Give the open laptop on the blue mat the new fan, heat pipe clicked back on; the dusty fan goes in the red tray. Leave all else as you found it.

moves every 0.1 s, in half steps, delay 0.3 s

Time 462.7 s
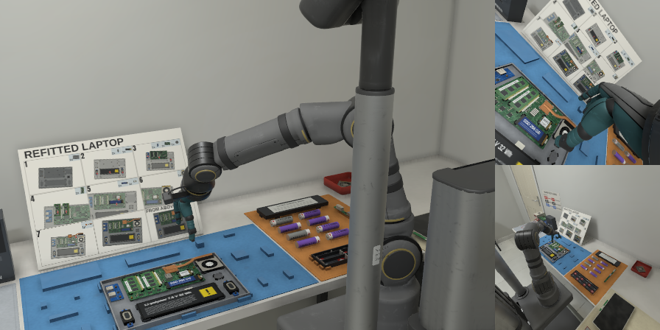C519 R463621507499600500455499589056t514494604i513588604m505536562e551554473

hold
hold
hold
hold
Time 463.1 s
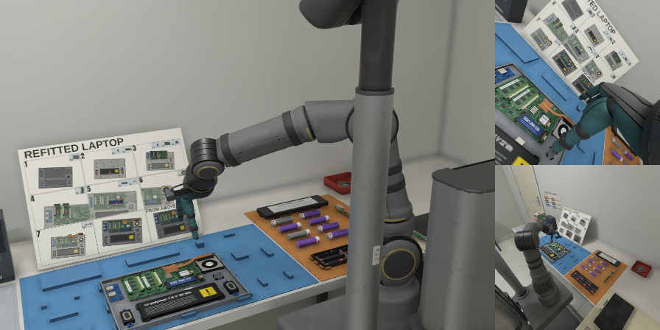C519 R463620506500600500455500589060t513490603i513588604m505536562e553553473

hold
hold
hold
hold
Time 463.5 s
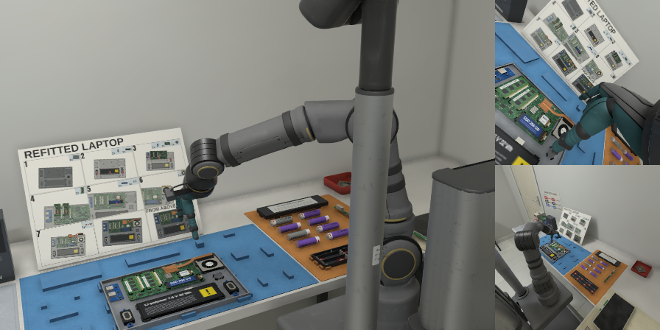C519 R463620506500600500455500589060t513490603i513588604m505536562e553553473

hold
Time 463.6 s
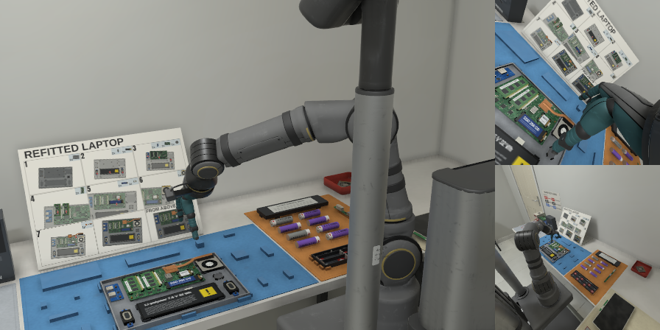C519 R463620506500600500455500589060t513490603i513588604m505536562e553553473

hold
hold
hold
hold
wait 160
done
